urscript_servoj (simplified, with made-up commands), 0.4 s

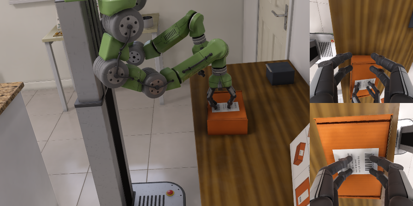R joints -29 -25 70 61 131 131 -14, 422 -11 88, 5 0 -100, -100 8 -5, 40, tips 19 -29 147, 18 27 146, -18 28 146, -18 -31 147. L joints -2 -47 66 103 127 139 -50, 387 183 161, 24 -2 -97, 97 1 24, 44, tips 18 30 147, 18 -30 146, -18 -30 146, -18 29 146. Torso joints 747. Base. Camera 277 -1321 849, -9 87 -49, 99 5 -11
right: servoj([-0.5142, -0.4310, 1.2212, 1.0680, 2.2876, 2.2821, -0.2416])
right: rq_move(175)
right: set_thumb([0.019, -0.029, 0.147])
right: set_index([0.018, 0.027, 0.146])
right: set_middle([-0.018, 0.028, 0.146])
right: set_ring([-0.018, -0.031, 0.147])
left: servoj([-0.0401, -0.8131, 1.1589, 1.7919, 2.2209, 2.4294, -0.8794])
left: rq_move(167)
left: set_thumb([0.018, 0.030, 0.147])
left: set_index([0.018, -0.030, 0.146])
left: set_middle([-0.018, -0.030, 0.146])
left: set_ring([-0.018, 0.029, 0.146])
set_torso([0.747])
set_base([0.000, 0.000, 0.0000])

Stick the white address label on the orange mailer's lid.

right: servoj([-0.5141, -0.4427, 1.2407, 1.0677, 2.2716, 2.3062, -0.2573])
right: rq_move(204)
right: set_thumb([0.019, -0.020, 0.146])
right: set_index([0.018, 0.020, 0.146])
right: set_middle([-0.018, 0.020, 0.146])
right: set_ring([-0.018, -0.020, 0.146])
left: servoj([-0.0388, -0.8169, 1.1627, 1.7935, 2.2187, 2.4326, -0.8830])
left: rq_move(166)
left: set_ring([-0.018, 0.030, 0.146])
set_base([0.000, 0.000, 0.0001])
